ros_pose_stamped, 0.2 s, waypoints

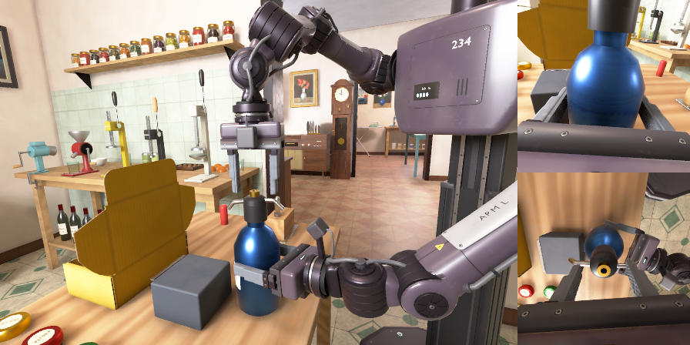R 612 -64 1007, 0 0 -100, -73 68 0, 64. L 614 -64 858, 41 -91 -9, -91 -42 0, 92. Base. Camera 824 367 1126, -45 -87 -19, -89 46 -4
right_pose: {position: {x: 0.6118, y: -0.0644, z: 1.0065}, orientation: {x: 0.399, y: -0.917, z: 0.001, w: 0.000}}
right_gripper: {position: 0.0638}
left_pose: {position: {x: 0.6137, y: -0.0642, z: 0.8581}, orientation: {x: 0.621, y: -0.400, z: 0.568, w: 0.363}}
left_gripper: {position: 0.0917}
base: {forward: 0.0000, left: 0.0000, turn_left: 0.000}

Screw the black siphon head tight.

right_pose: {position: {x: 0.6126, y: -0.0643, z: 1.0068}, orientation: {x: 0.609, y: -0.793, z: 0.001, w: 0.001}}
left_pose: {position: {x: 0.6138, y: -0.0642, z: 0.8579}, orientation: {x: 0.622, y: -0.400, z: 0.567, w: 0.363}}
left_gripper: {position: 0.0817}
base: {forward: -0.0001, left: 0.0000, turn_left: 0.000}
